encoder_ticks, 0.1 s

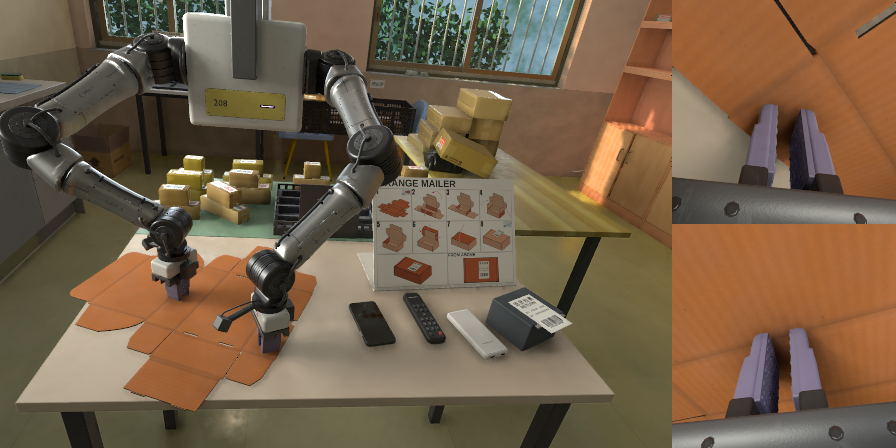R joints 68 31 -115 104 59 -62 24, 399 -126 815, 1 0 -100, -88 47 -1, 13. L joints 74 15 -119 67 88 -54 -12, 562 101 815, 0 0 -100, -93 -36 0, 14. Torso joints 434. Base. Camera 1216 137 1436, -88 11 -45, 7 99 9
2819,2401,745,3234,2719,1337,2316,13,2895,2219,697,2814,3044,1430,1914,14,434,0,0,2048

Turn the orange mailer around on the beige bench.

2784,2396,767,3262,2685,1308,2457,14,2880,2179,713,2748,3060,1416,1777,14,433,0,0,2048
